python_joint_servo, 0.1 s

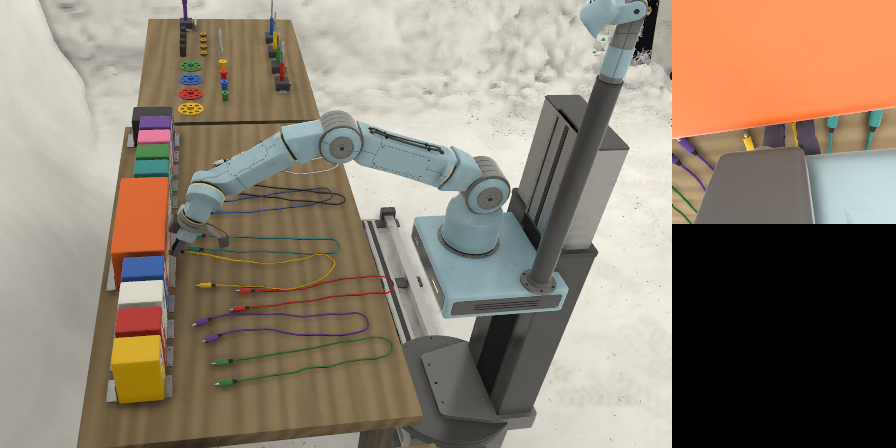R joints 0 63 2 58 -13 39 -7, 821 5 54, 43 0 -90, -1 -100 0, 11. Torso joints 539. Base. Camera 719 1279 1138, -18 -77 -62, -98 17 7
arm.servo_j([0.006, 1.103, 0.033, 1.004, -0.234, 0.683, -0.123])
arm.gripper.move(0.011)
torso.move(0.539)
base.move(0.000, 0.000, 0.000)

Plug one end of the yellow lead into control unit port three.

arm.servo_j([0.006, 1.104, 0.033, 1.000, -0.237, 0.698, -0.128])
arm.gripper.move(0.021)
